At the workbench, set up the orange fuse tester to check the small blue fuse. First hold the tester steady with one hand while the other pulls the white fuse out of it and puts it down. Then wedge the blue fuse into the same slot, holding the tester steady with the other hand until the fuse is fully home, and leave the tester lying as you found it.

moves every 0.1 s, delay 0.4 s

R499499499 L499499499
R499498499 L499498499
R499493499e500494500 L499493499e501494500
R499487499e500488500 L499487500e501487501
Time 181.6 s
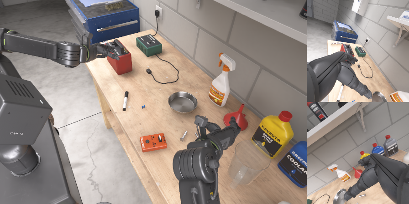C545 R545613342496534594599513500081t513490603i518589604m503590605r489590602l476588586e523635236 L462616430585546525536484408081t513510603i518411604m503411605r489410602l476412586e359590403

R499480500e500480500 L499480500e501479501
R499474500e500475501 L499474499e500475500
R499468499e501472503 L499468499e500473498
R499469499e501473502 L499468499e500474498
R499473499e501475501 L499472499e500475500
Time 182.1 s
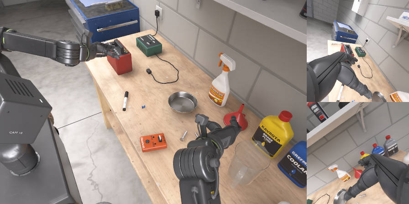C545 R545611342496534594599513500081t513490603i518589604m503590605r489590602l476588586e523633236 L462614430585547525536484408081t513510603i518411604m503411605r489410602l476412586e359588403

R499475499e500476500 L499476499e500475501
R499474499e500475500 L499475500e500474501
R499473499e500474500 L499474500e500474500
R499474499e500475500 L498474499e500475500
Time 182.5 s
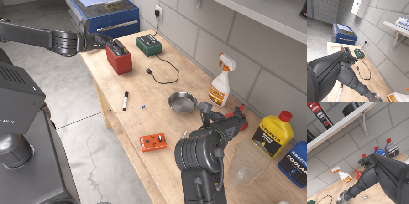C545 R545600342496534594599513500081t513490603i518589604m503590605r489590602l476588586e523622237 L462603430585546525536484408081t513510603i518411604m503411605r489410602l476412586e359577402

R499474499e500475501 L498474499e500475500
R499474499e500475501 L499474499e501474500
R499475500e500475500 L499475499e501474501
R499474500e500475500 L499475499e501474501
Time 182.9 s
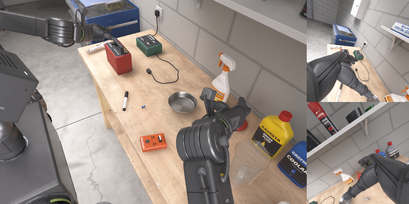C545 R545593342496534594599513500081t513490603i518589604m503590605r489590602l476588586e523615237 L462596430585546525536484408081t513510603i518411604m503411605r489410602l476412586e359571403

R499474500e500474500 L499474499e501474501
R498474499e500475500 L499474499e501474500
R498474499e500475500 L499474499e501474500
R499474499e500476500 L499474499e501474500
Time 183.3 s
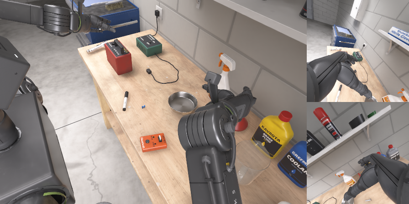C545 R545584342496534594599513500081t513490603i518589604m503590605r489590602l476588586e523606237 L462587430585546525536484408081t513510603i518411604m503411605r489410602l476412586e359562402

R499477499e500476500 L499477499e501475501
R499482499e499479498 L499482500e501476503
R499489499e499485498 L499489500
hold
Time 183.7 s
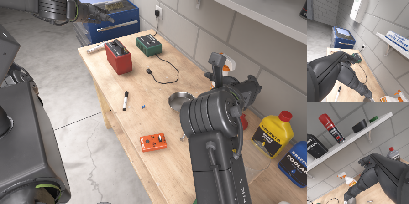C545 R545574342496534594599513500081t513490603i518589604m503590605r489590602l476588586e523595237 L462577430585546525536484408081t513510603i518411604m503411605r489410602l476412586e359551402

hold
hold
hold
hold
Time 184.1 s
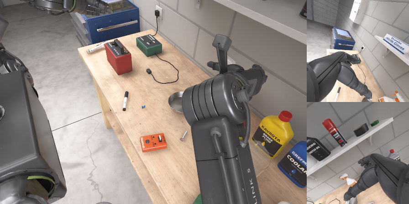C545 R545568342496534594599513500081t513490603i518589604m503590605r489590602l476588586e523590236 L462571430585546525536484408081t513510603i518411604m503411605r489410602l476412586e359545403

Rt500497499i500504498m500502499 L498499499
Rt500490495i500512494m500508496r500505498l500502499
Rt498484491i500516490m500514492r500511494l499508495
Rt498483488i500518488m500514490r500518488l499511491
Rt500488490i500513490m500513490r500513490l498515486
Ri500508492m500509492
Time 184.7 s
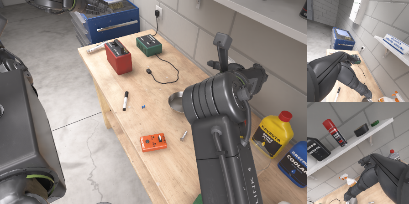C545 R545568342496534594599513500081t512488603i518590604m503591605r489590602l476588586e523589236 L462571430585546525536484408081t513510603i518411604m503411605r489410602l476412586e359545403

Ri500506494r500506495
Ri500505494r500504497l499503496
Ri500502497m500501500
hold
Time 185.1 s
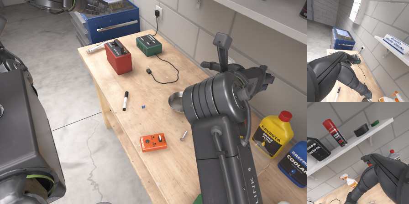C545 R545568342496534594599513500081t511470591i517606595m503607594r489606591l475600576e523589236 L462571430585546525536484408081t513510603i518411604m503411605r489410602l476412586e359545403

Li499500500m500510501r500506501l500501500
Li497500500m500536490r500528499l501515506
Li496500500m501550470r501552479l504541500
Li496500500m502539462r502549457l506553479
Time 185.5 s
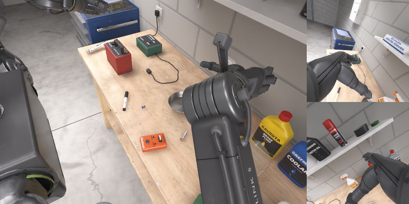C545 R545568342496534594599513500081t512469589i518611589m503611591r489611588l474604571e523589236 L462571430585546525536484408081t513510603i518411604m503411605r489410602l476412586e359545403

Lm502519469r500528459l504539462
Lm501504486r500505474l501515466
Lm500502494r501500493l500501483
Lm500500496r501500498
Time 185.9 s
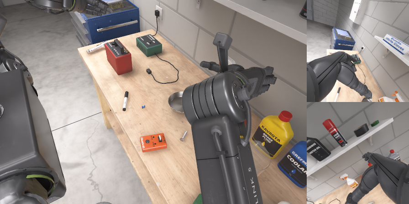C545 R545568342496534594599513500081t512469589i518610589m503611591r489611588l474604571e523589236 L462571430585546525536484408065t513510603i515411604m504454588r492451593l479440591e359545403

L499500499r501500498l501500498
L499503500497500499500r500500497l501500497
L499509500490499498500
L498518501482498496500e499509509
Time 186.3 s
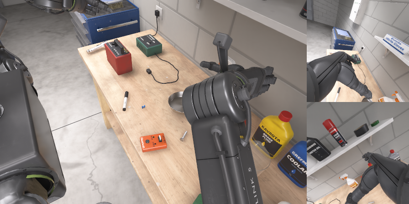C545 R545568342496534594599513500081t512469589i518610589m503611591r489611588l474604571e523589236 L462571430585546525536484408060t513511603i513412604m505464564r491466559l482467553e359545403

L499527501473497494500e498513512
L500535499464496491500e497519516
L503541495455495489500e498525520
L506543489446493487500e499531523
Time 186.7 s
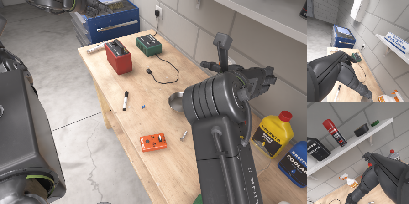C545 R545568342496534594599513500081t512469589i518610589m503611591r489611588l474604571e523589236 L462574430586547522537474411060t513511603i513412604m505463563r492466556l482467550e359547405

L510543483439491486500e501536526
L515539478432489485500e503541528
L520533474426487484500e506545528
L525526474420484485500e510552529
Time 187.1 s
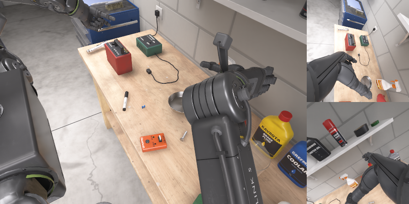C545 R545568342496534594599513500081t512469589i518610589m503611591r489611588l474605571e522589236 L463587428591542504535431437060t513511603i513412604m505463563r491466556l482467550e358555411

L530519477415482487500e514555528
L535514483411480491500e519558527
L539513491409478495500e525559525
L543518500407478501500
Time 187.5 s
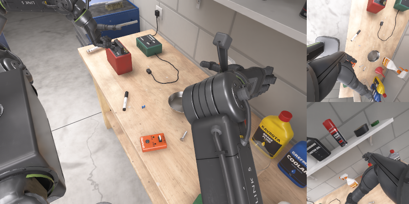C545 R545568342496534594599513500081t512469589i518610589m503611591r489611588l474605571e522589236 L470599420597521491522404518060t513511603i513412604m505463563r491466556l482467550e359570420

L546527505407478508500
L548540507408479515500e539558513
L549554505411481521500e541555508
L549567498416483526500e546548505
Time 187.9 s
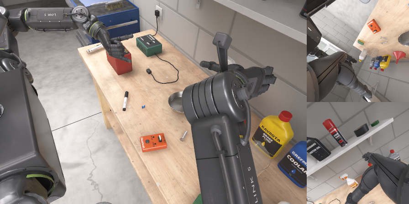C545 R545568342496534594599513500081t512469589i518610589m503611591r489611588l474605571e522589236 L484604417600509503500472596060t513511603i513412604m505463563r491466556l482467550e367590429

L547578488421485532500e546546501
L543584478428487536500e546542497
L536586469435489540500e545535495
L528584463444490543500e542529493
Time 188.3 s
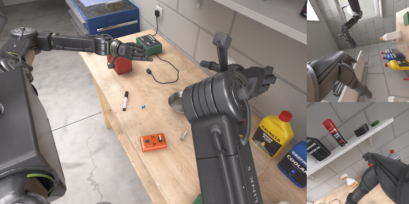C545 R545568342496534594599513500081t512469589i518610589m503611591r489611588l474605571e522589236 L501621419593536502472568568060t513511603i513412604m505463563r491466556l482467550e381609433

L517577459454493546500
L507566459463496546500e533517493
L497551463472499542500e526512494
L491537468480502536500e520509495
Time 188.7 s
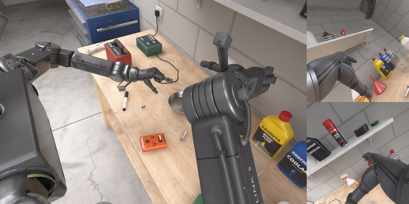C545 R545568342496534594599513500081t512469589i518610589m503611591r489611588l474605571e522589236 L514652409571564471432574499060t513511603i513412604m505463563r491466556l482467550e396621431

L488524474486504529500e516505496
L488515479490505522500
L490508484493504516500
L493504489495503510500
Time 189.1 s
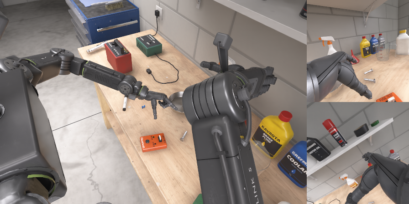C545 R545568342496534594599513500081t512469589i518610589m503611591r489611588l474605571e522589236 L514671396539575446408531477060t513511603i513412604m505463563r491466556l482467550e405626430

hold
hold
L499500500500500501500
hold
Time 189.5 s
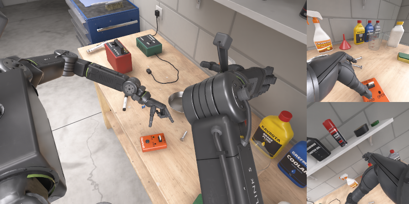C545 R545568342496534594599513500081t512469589i518610589m503611591r489611588l474605571e522589236 L510676389516575435402503479060t513511603i513412604m505463563r491466556l482467550e409627429

hold
L499499499
hold
R497503500 Lt500496501i500504501
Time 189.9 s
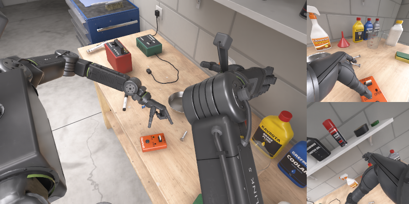C545 R545568342496534594599513500081t512469589i518610589m503611591r489611588l474605571e522589236 L510677388513574434402500480060t513511603i513412604m505463563r491466556l482467550e410627429

R493511502 L498499499501500499500t500490501i500510501
R489523505498499499500 L497499499t500489501i500512501
R484536509497498498500 Lt500487500i500509499
R480547512496498498500 L498499499t500488500i500508499
R477554513495497498500 Lt500488500i500510500
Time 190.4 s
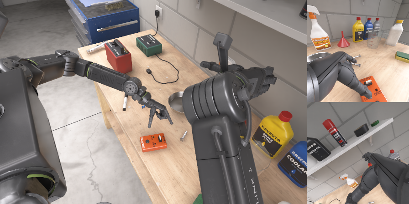C545 R545568342496534594599513500081t512469589i518610589m503611591r489611588l474605571e522589236 L510677388513574434402500480059t513510603i513414605m505463563r491466556l482467550e410627429

R476557514494497498500 Lt500487500i500513500
R475558514493496497500 Lt500489500i500512500
R475558514492496497500e503521511 Lt500491500i500510500
R475558514492495496500e502521514 Lt500492500i500505500
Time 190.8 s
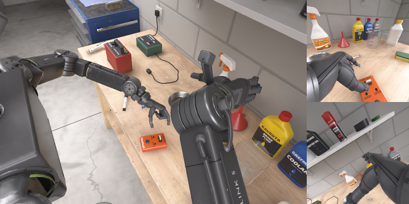C545 R540582345495537593599511501081t512469589i518610589m503611591r489611588l474605571e523595236 L509677388514575435402501480035t513493604i513428605m505463563r491466556l482467550e409627429

R475558514492495496500e502522516 Lt500497500i500504500
R475558514492495496500e502525517 Lt500497500
R475558514491496497500 Lt500496499i500507499r500500499
R475558514491496497500 Lt500499500i500501500r500499500
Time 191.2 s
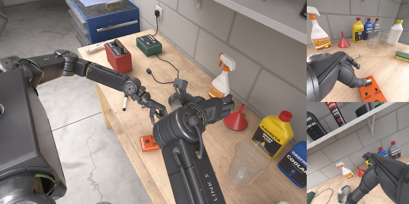C545 R531602350492545589600508505081t512469589i518610589m503611591r489611588l474605571e523603239 L509677388514575435402501480016t513481605i513442606m505463562r491466556l482467550e409626429

R475558514491496497500 Lr500499500
R476558514492496496500e497529522 Lr500500501
R476558514492496496500e495529523
R477559515493496496500e494529523
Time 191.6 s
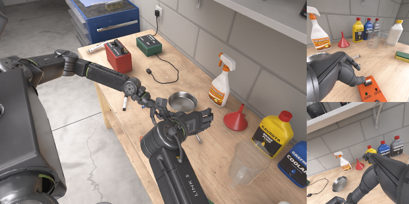C545 R524620355490553584599504509081t512469589i518610589m503611591r489611588l474605571e524610244 L509677388514575435402501480010t513477604i513446605m505463562r491466556l482467550e409627429

R477559516493496497500e492530524
R479559517493496497500e490530525 Lr500500499
R481557518494497498500e488529525
R483555518495498498500e487527524
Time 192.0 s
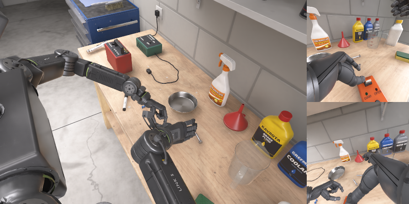C545 R516641360489562578599501514081t512469589i518610589m503611591r489611588l474605571e523620252 L509677388514575435402501480010t513477605i513446605m505463562r492466556l482467550e409627429

R486550517496498499500e487524523
R490543516498499499500e487521520
R493535514e488517516
R496527511e490513513
